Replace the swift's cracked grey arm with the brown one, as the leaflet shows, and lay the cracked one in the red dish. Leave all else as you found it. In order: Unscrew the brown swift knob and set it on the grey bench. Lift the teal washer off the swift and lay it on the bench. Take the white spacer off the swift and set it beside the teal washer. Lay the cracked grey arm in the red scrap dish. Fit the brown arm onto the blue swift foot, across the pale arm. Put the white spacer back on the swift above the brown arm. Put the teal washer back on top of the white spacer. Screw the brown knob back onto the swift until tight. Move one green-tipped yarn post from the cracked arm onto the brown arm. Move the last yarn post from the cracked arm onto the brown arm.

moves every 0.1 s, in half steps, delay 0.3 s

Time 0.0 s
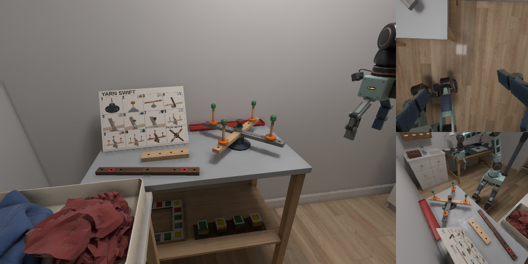C526 R633572392501600500590499543138e611490308

hold
R500496500
R500484500e500484500
R500470500e500468500
R500458500e500460500
R500450500e498458499
R500450500e498458499
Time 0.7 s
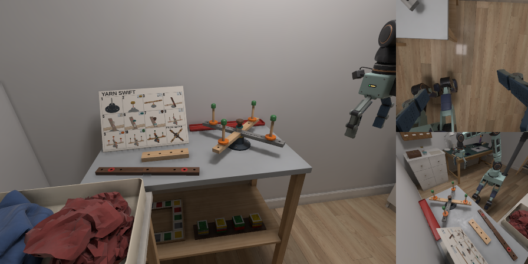C526 R633569392501600500590499543138e611487308

R498458499e500460500
R500462500e502460501
R500458500e500458500
R500462500e500460500
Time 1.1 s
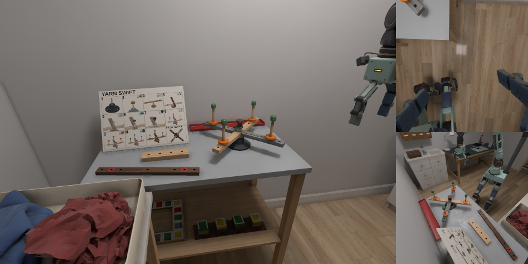C526 R633558391501600500590499543138e611478307

R500462500e500460500
R500462500e500460500
R500460500e500460500
R500466500e502460501
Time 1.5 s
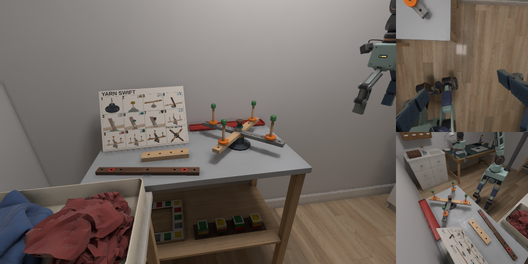C526 R633550391501600500590499543138e611469307

R500480500e501468503
hold
hold
hold
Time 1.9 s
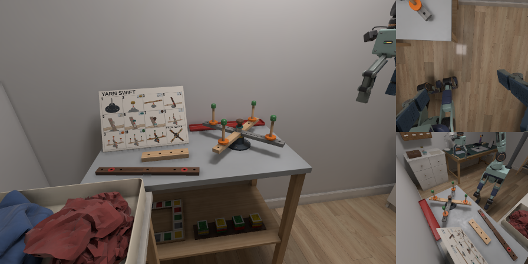C526 R633543391501600500590499543138e611460308

hold
hold
B502500499
B509501495
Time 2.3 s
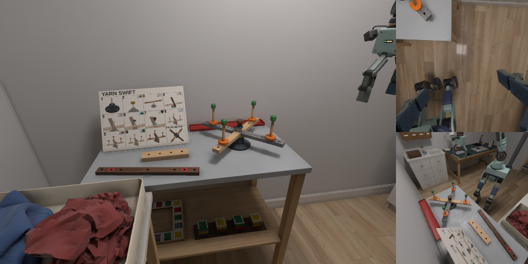C526 R633543391501600500590499543138e611460308

B520503488
R499500504 B532504480
B544505474
B552505469
B558506466
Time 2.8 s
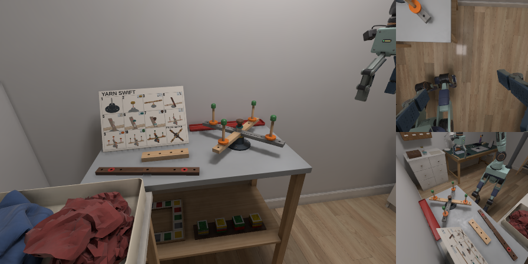C526 R633543395501600500591499541138e608460314

B563506462
B563506462
B563506462
B560506464
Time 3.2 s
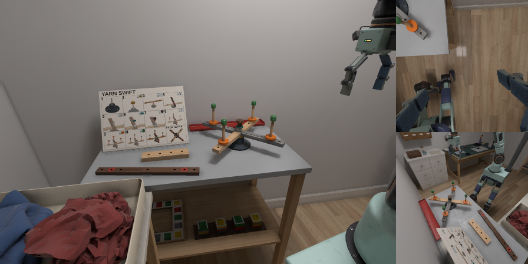C526 R633542411501600500595499532138e600460334

B554505468
B546505472
B537504477
B526503484
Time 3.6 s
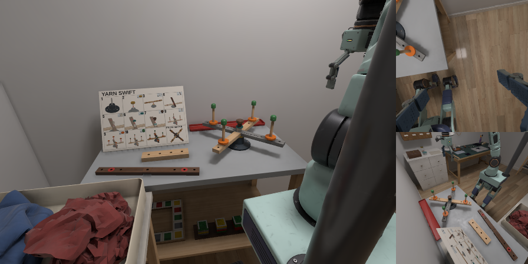C526 R635543430501600500598499521138e594460355

B515502491
hold
hold
hold
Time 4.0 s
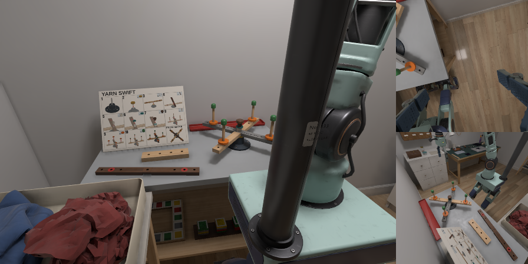C526 R637543440501600500599500515138e592460366

hold
hold
hold
R488502504500512500500
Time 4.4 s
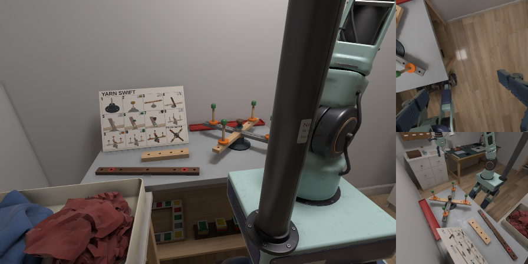C526 R637543440501600500599499515138e592460366

R473506509500526500489
R449512515500548500500
R430518521500570500475
R412520524500584500500
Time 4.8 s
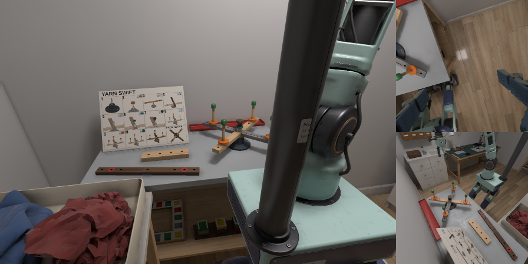C526 R634543441501600500600499505138e591460366

R405518526499590502480
R400516526499594502500
R399516524500594500482
R400514522500592500500
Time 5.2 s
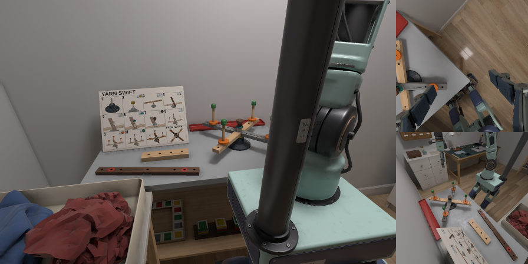C526 R617547446500600500586500448108e583458367

R400514522499596502484
R402516523499596502500
R402520523500596500485e482502513
R407524520500594500500
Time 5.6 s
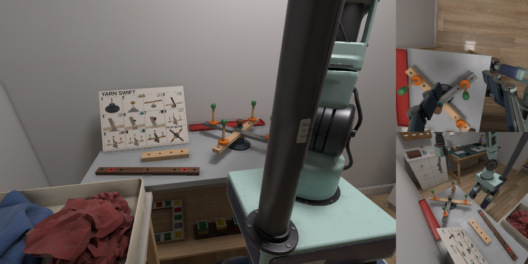C526 R595551450500600499531499405084e576457369

R411528520502594501486
R413534521502596501500
R416538519500596500489
R423544518499594502500
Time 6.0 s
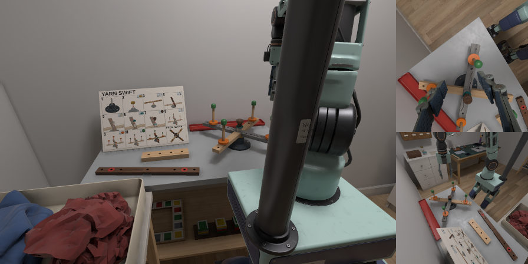C526 R574556455501600500462500408063e572458373

R427546517502590501500
R447536510500566500500
R470522506500538500500
R483518504502526501500e471502508
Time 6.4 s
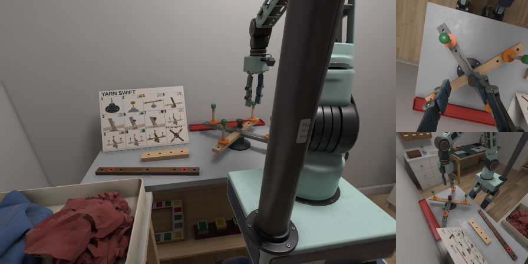C526 R557565459500600500411500454053e566460380

R483518504500524500500e445502505
R481516506500524500500e428506505
R483514506500524500500e422510503
R485516505503524499500e425512501
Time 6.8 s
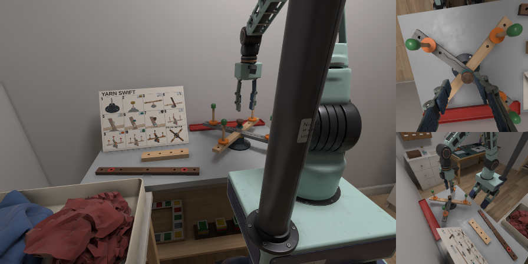C526 R552570460500600499403500478053e559461383

R485522505503522499500e430516505
R488524504501516498500e443518508
R497522503e465514508
R500516500500502500500e483508506
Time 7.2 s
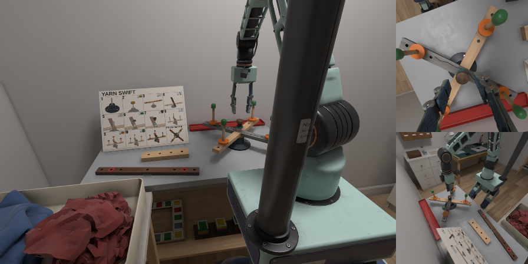C526 R548574461500600500400500495053e543464384

hold
hold
R500500500
hold
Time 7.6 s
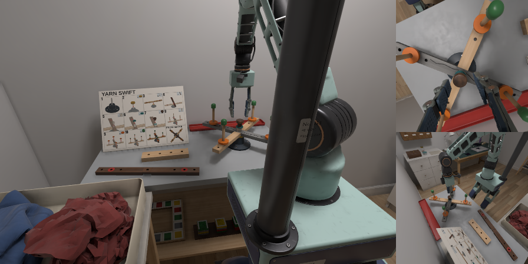C526 R547577462500600500400500499053e538466385

R503504503
R508514507e485512511
R509524510e478518517
R505532508501500498500
R505534504
R504532501500502500500
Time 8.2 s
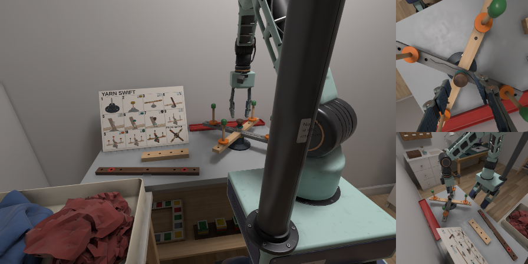C526 R548579463500600500400500499053e535468387

R502524501500502500468
hold
hold
hold
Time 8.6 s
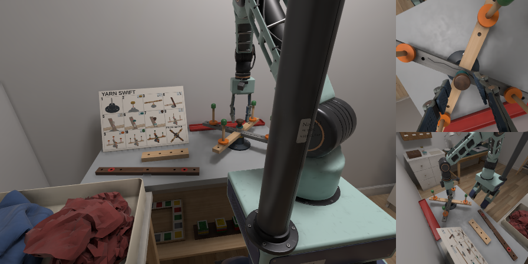C526 R549586464500600500400500500053e534471391

hold
hold
hold
hold
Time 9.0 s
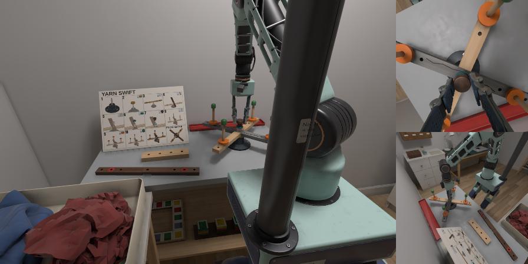C526 R549587463500600500400500500034e534471391

R500500500500470500500
R500500500500438500500
R500500500500410500500
R500500500500392500500
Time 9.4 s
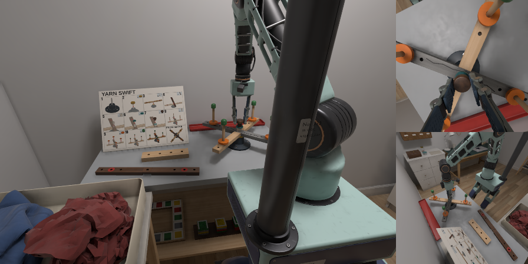C526 R549587463500600500400500498033e535471391

R500502500499382502500
R500502500499378502500
R498502499500382500500
R499502497498380499500
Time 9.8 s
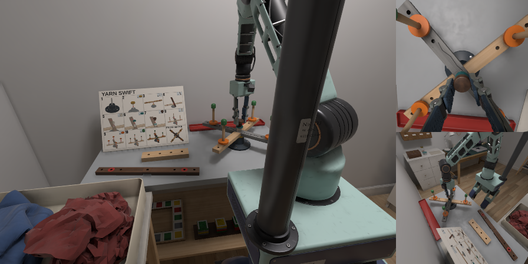C526 R549587464500600500426500433033e541469391

R499502497498380499500
R499502497498382499500
R499502497497382501500
R499502497497382501500
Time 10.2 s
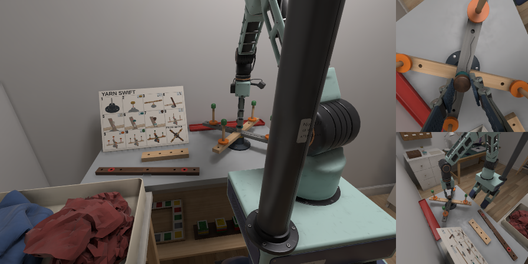C526 R549587464500600501507501400033e548467391

R499502497498380499500
R499502497498382499500
R500502496498382499500
R500502496498380499500
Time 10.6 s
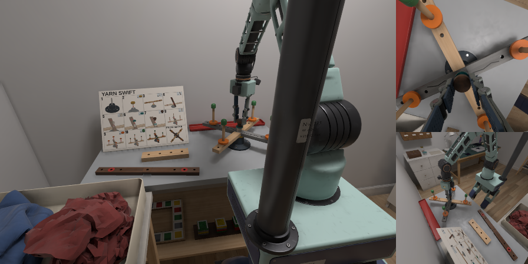C526 R549587464500600501582501443033e554467392

R500502496498382499500
R500502496498384499500
R500502496498380499500
R500502496500380500500
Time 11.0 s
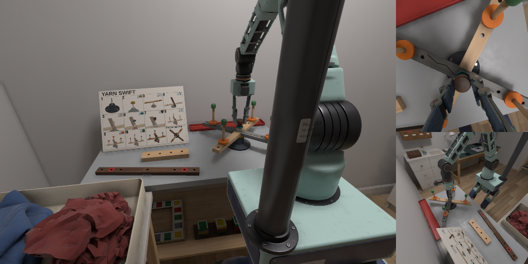C526 R549587464499600501596500528033e560467393

R500502496500380500500
R500502496500380500500
R500502496500382500500
R500502496500380500500
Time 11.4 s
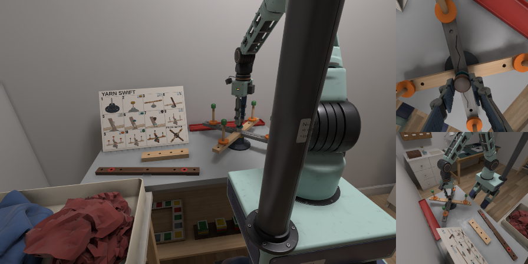C526 R549587464500600500538500593033e566468394

R499502497502380501500
R499502497502380501500
R499502497499382502500
R499502497499382502500
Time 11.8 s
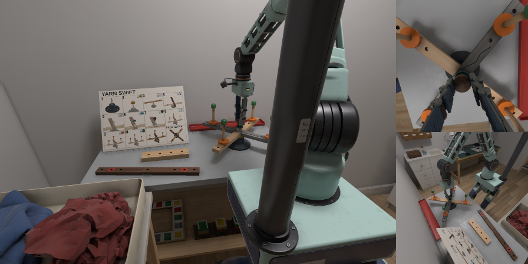C526 R549587464500600500451500587033e573469395

R499502497499380502500
R497502497499388502500
R497502497499432502500
R497502497499476502500
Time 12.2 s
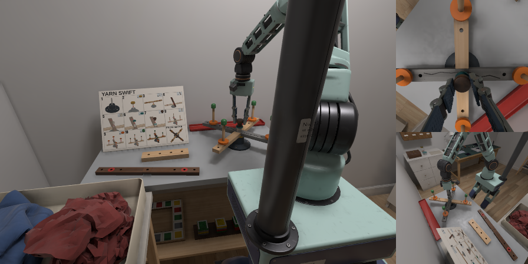C526 R549586464501600500401501517033e580471396

hold
hold
R500500500500500500500
hold
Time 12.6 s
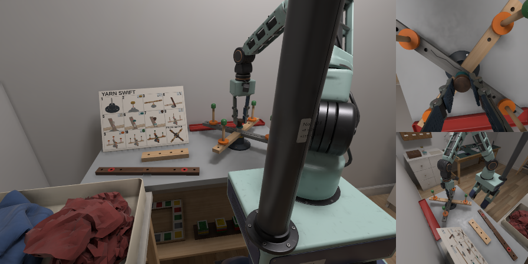C526 R549586464501600501403501474033e583472396

hold
hold
R499502497499504502512
R497502497499512502500
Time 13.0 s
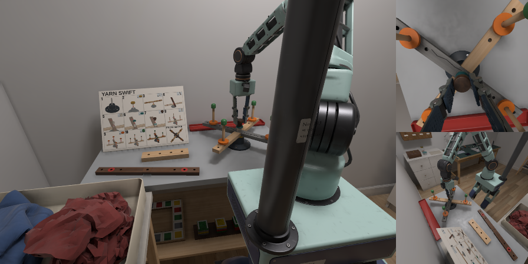C526 R549586464501600501404501474033e583472396

R497502497499550502500
R500500500500592500500
R500500500500614500500
R500500500500616500500
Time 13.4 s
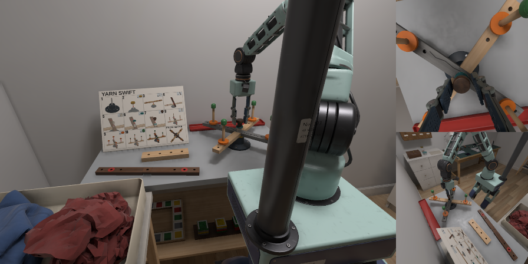C526 R549587463500600500401500490046e582472396

R500500500498614499500
R500500500498614499500
R499500502500614500500
R500498500501614498500
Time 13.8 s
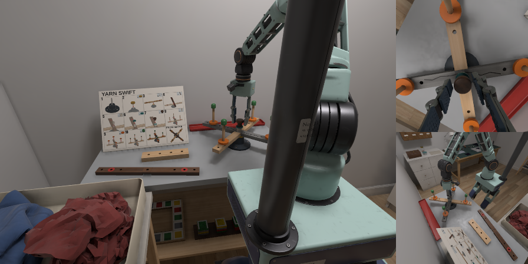C526 R549587463500600500428500569046e574469395

R500500500498616499500
R500500500500614500500
R502500501500614500500
R500500500500616500500
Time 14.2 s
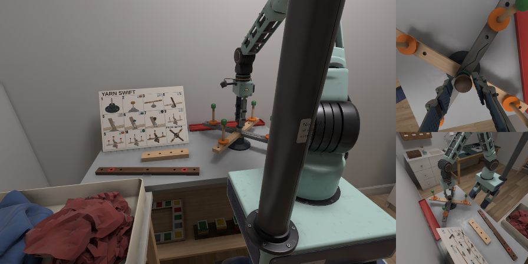C526 R548587463500600500506500600046e567468394

R499500502498616499500
R500500500498614499500
R500500500500616500500
R501500498501616498500
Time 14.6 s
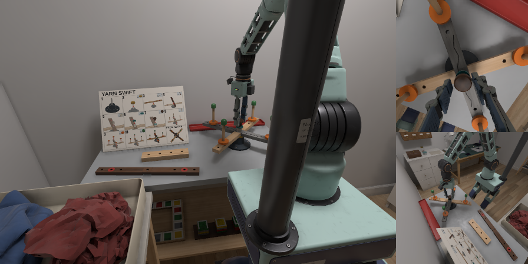C526 R549587463500600500580500560046e561467393

R500500500500616500500
R500500500500616500500
R502500501500616500500
R500500500500616500500
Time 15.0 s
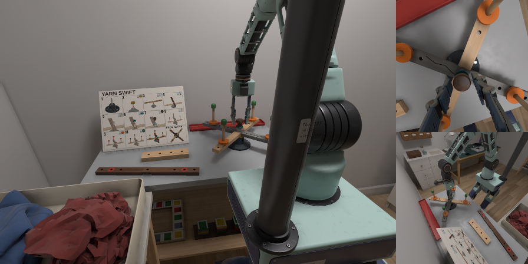C526 R549587463500600500598500478046e555467392

R500500500500614500500
R500500500500614500500
R500500500501616498500
R500500500501614498500
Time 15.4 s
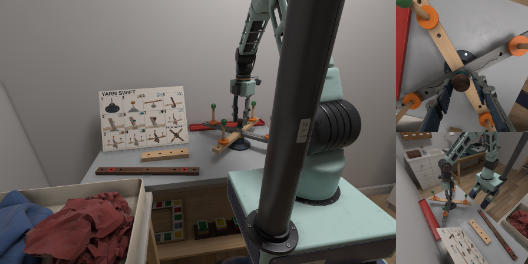C526 R549587463500600500546500411046e550467391

R500500500500614500500
R502500501500614500500
R502500501500616500500
R500500500500616500500
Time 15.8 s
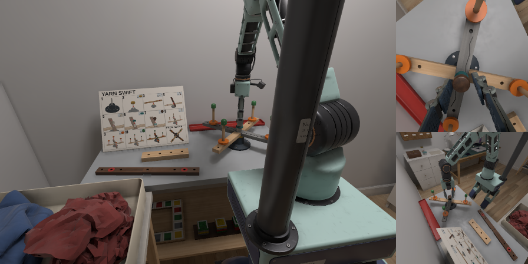C526 R549587463500600500462500407046e543468391

R500500500500614500500e475506497
R500500500501608498481
R500500500501566498500
R498500499500512500500
